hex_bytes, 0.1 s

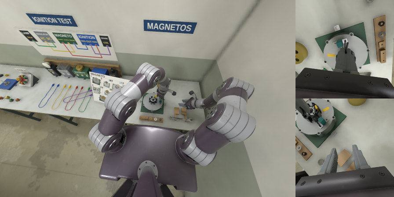R 293 755 388, -43 79 44, 73 1 69, 40. L 117 746 429, 1 100 0, -58 0 -82, 3. Base. Camera 1688, 0 87 50, 100 0 0

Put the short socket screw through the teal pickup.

8008008008008008009287FB8047FF7F4803553FFF800800800
